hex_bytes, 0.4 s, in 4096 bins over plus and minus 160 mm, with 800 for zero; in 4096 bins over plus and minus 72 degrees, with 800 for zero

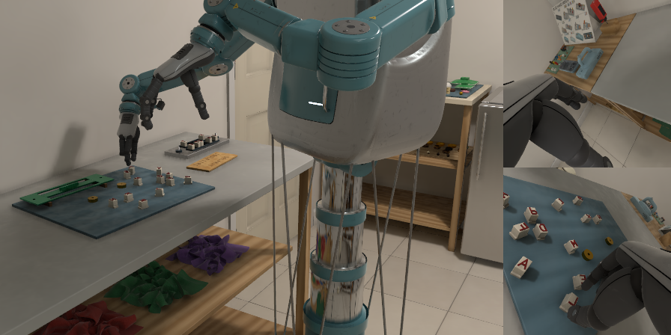R -361 502 1644, 0 100 1, -14 1 -99, 15, tips 15 26 124, 15 68 125, 6 43 74. L -140 237 1043, 0 100 0, 84 0 54, 96, tips 15 12 123, 21 -106 124, 4 -106 125. Base. Camera 1406, 0 31 95, 100 0 0

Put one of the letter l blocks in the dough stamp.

80080681B8018007F1DA080080F800800800800800800800800800800800800800000800800800800800800800800800800800800
